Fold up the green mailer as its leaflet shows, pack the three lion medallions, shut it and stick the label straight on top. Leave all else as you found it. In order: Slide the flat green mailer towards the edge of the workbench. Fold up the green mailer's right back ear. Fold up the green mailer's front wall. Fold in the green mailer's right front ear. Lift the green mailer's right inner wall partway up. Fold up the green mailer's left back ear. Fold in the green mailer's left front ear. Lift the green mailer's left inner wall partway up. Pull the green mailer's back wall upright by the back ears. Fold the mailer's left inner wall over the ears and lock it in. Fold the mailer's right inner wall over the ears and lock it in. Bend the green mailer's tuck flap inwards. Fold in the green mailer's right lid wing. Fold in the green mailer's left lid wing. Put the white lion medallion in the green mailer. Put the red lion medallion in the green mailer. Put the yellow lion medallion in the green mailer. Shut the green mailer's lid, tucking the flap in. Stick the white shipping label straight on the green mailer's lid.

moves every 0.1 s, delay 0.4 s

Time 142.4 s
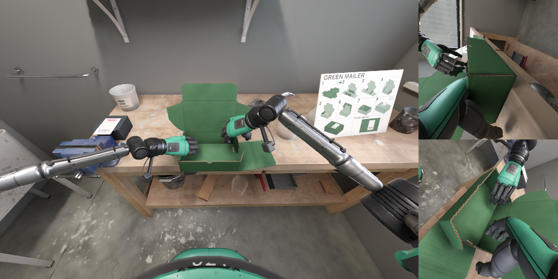C546 R528602348521589541402518510060t515510624i523584626m504585625r488585622l469591608e597576273 L473620350508573568400506505076t515499625i521408626m504408626r487408622l472406607e386558268 E500543

R488522498
R476516507
R468509507500500500500
R463503503
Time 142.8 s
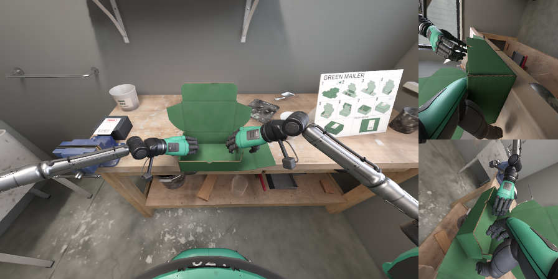C546 R530606335502593536400499507060t515510624i521584625m504585625r488585622l472587609e608576260 L473620351508573568400506505076t515499625i521408626m504408626r487408622l472406607e386558268 E500543

R466500497500501501500
R471500492500503501500
R481500491500504501500
R491500495500504502500
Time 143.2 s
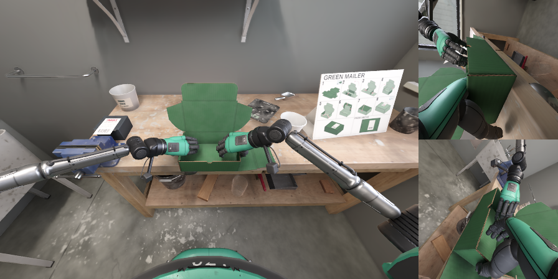C546 R519612336501594535400498507060t515509624i521585625m504585625r488585622l472587609e602581261 L473620350508573568400507505076t515499625i521408626m504408626r487408622l472406607e386558268 E500543

R502497503500500501500t501501500
R511493511500495499500
R511494511500495498500
R505498506
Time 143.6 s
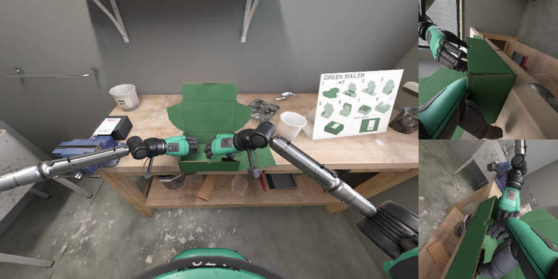C546 R509611333501594535401497511061t514509624i521585625m504585625r488585622l472587609e596585265 L473620350508573568400507505076t515499625i521408626m504408626r487408622l472406607e386558268 E500543

hold
hold
hold
hold
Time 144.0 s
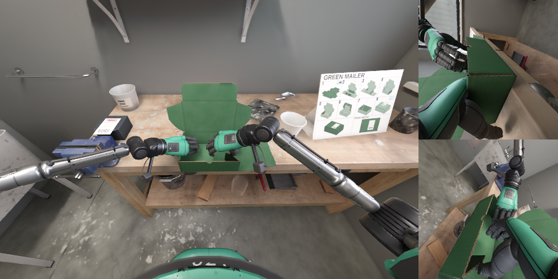C546 R512609335500594535400498507060t515509624i521585625m504585625r488585622l472587609e597583266 L473620350508573568400506505076t515499625i521408626m504408626r487408622l472406607e386558268 E500543

hold
R499500499
hold
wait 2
R508486502499501500500 L498497498
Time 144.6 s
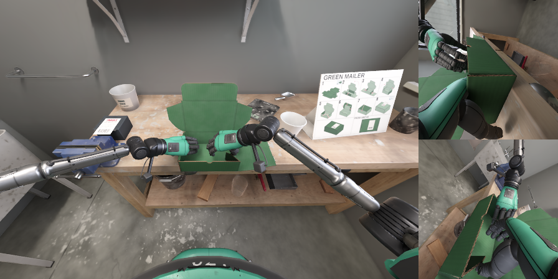C546 R512609335500594535400498506060t515509624i521585625m504585625r488585622l472587609e597583266 L473620350508573568400507505076t515499625i521408626m504408626r487408622l472406607e386558268 E500543

R516472503498502501500 L499486492
R520474501496505503500 L501477490
R521485498494509505500 L501474488
R521493495492512507500 L501473488
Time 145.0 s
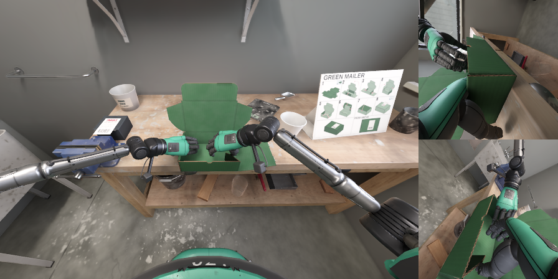C546 R512609335500594535400498506060t515509624i521585625m504585625r488585622l472587609e597583266 L473620350508573568400506505076t515499625i521408626m504408626r487408622l472406607e386558268 E500543

R521496495491513508500 L502474488
R521497496491514507500 L505478490500499500500
R521497496491514507500 L510483491499497499500
R521498495491513508500 L518491492499495498500
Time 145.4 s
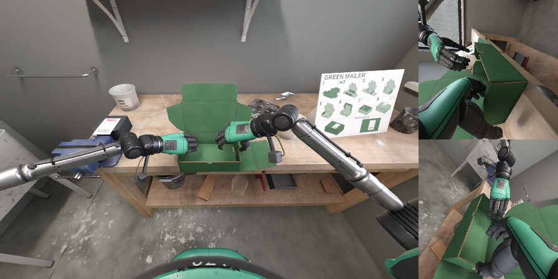C546 R521599334498596529402493517060t515509624i521585625m504585625r488585622l472587609e602579264 L473610345508572569400506505076t515499625i521408626m504408626r487408622l472406607e383556263 E500543

R521498494491513508500 L525496493499494498500
R521497494490514508500 L528499494499493498500
R520496495490514508500 L527500495499492498500
R520497495491514507500 L523504498497494498500
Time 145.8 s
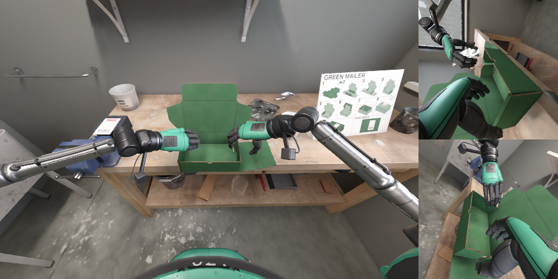C546 R529598332492598518408486536060t515509624i521585625m504585625r488585622l472587609e608577257 L476602341507572569400507503076t515499625i521408626m504408626r487408622l472406607e381554261 E500543

R520498494491513507500 L516509502496498499500
R519500492492514508500 L508514507494501501500
R519503490493515509500 L502519510492503503500
R519507487495515509500 L500520511492504503500
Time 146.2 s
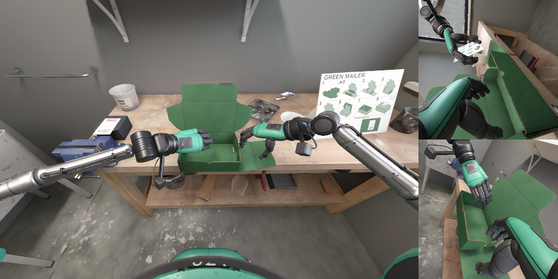C546 R538596329481598505421482558060t515509624i521585625m504585625r488585622l472587609e614573249 L488601338501573568401510491076t515499625i521408626m504408626r487408622l472406607e387562266 E500543

R519510485496514509500 L500520511492505503500
R519511484496514509500 L500520510492504503500
R519512484496515508500 L500518509493503502500
R519512483496515508500 L500515506495503502500
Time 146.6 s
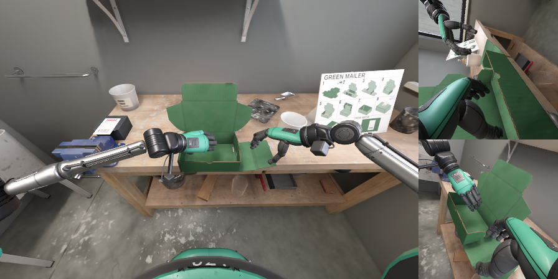C546 R546597325469595499438480576060t515509624i521585625m504585625r488585622l472587609e620568238 L491609341500580560401507492076t515499625i521408626m504408626r487408622l472406607e392565271 E500543

R518512483495515509500 L500511504497502501500
R518512484495515509500 L500509502498500500500e503499504
R517514485496515508500 L500508501498500500500
R516523487498514508500 L500508500
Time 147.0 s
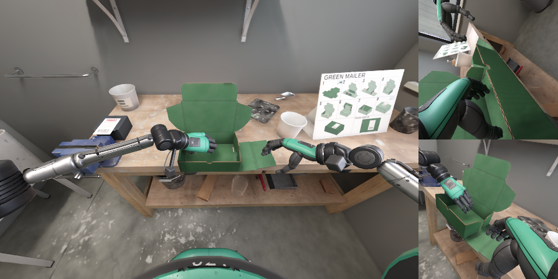C546 R554601318456590503460478589060t515509624i521585625m504585625r488585622l472587609e620566222 L491617345500586551400502497076t515499625i521408626m504408626r487408622l472406607e396564276 E500543

R513534489499513509500 L499508500499500500500
R511544490500511509500 L499510500
R509547492501510508500 L499512501
R505532496501506505500 L499512502498500502500t501496500i502501500m500501500
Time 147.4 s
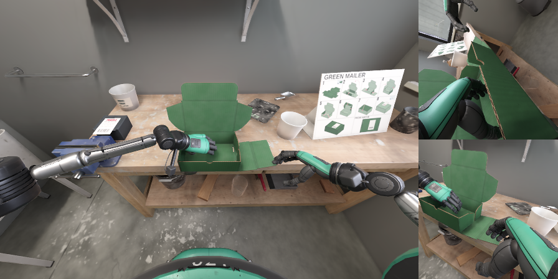C546 R561607312446583509484479596060t515509624i521585625m504585625r488585622l472587609e612573205 L491621346500588548400501499076t515499625i521408626m504408626r487408622l472406607e398563278 E500543

R501512501500502501500 Lt502490501i502503501m500503500
Lt502484501i502507501m500504500
L498512502499499502500t502486501i502506501
Lt503492500i502505500m500500499
